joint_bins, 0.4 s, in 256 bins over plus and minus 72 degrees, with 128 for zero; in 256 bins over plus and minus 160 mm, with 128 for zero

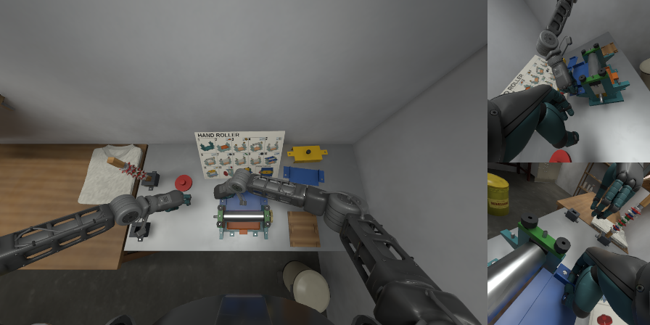R joints 41 14 -87 81 62 -50 -31, 349 87 897, -3 -14 -99, -9 99 -13, 0, tips 18 37 106, 19 51 107, 7 45 63, -10 42 56. L joints 58 85 -108 125 72 -17 -25, 300 268 996, 0 -1 -100, -47 88 -1, 31, tips 16 -24 124, 24 -70 125, 6 -70 125, -10 -40 66. Torso joints 584. Base. Head 0 69. Camera 216 0 1722, 36 0 -93, 0 -100 0

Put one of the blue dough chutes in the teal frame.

127 127 128 126 128 130 126 0 128 128 128 128 128 128 128 128 128 128 128 128 128 128 128 128 128 128 128 82 128 128 128 128 128 128 128 128 128 128 128 128 128 128 128 128 128 128
